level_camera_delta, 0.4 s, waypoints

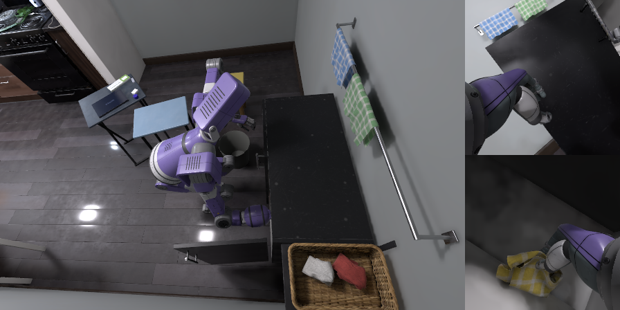R 280 1216 397, 81 57 12, 57 -82 8, 0, tips 14 35 125, 21 49 125, 3 50 127, -12 47 122. L -54 1172 916, 57 80 -20, -75 60 27, 36, tips 15 -21 124, 21 -72 125, 4 -72 125, -12 -73 122. Base. Camera 1750, -13 84 52, 99 15 0

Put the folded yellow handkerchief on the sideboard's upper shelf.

R497502500500500501500t503525490i498486494m502491495r500500500 L500500500500500500501t500500500i500500501m500500500r500500500 B500500500
